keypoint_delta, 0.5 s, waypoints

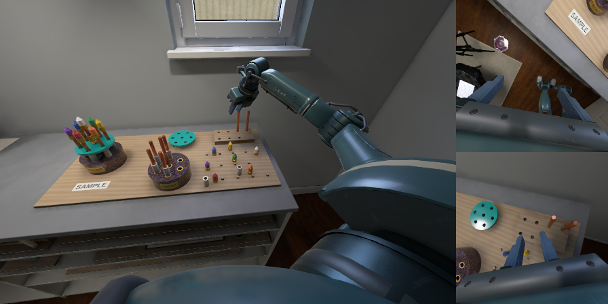R 30 304 639, -30 85 42, 82 1 57, 32. L -542 193 95, 0 100 0, 85 0 52, 110. Base. Head -32 40. Camera 490, 0 65 76, 100 0 0

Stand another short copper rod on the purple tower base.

R563520571512500516519499505 L500500500 B500500500
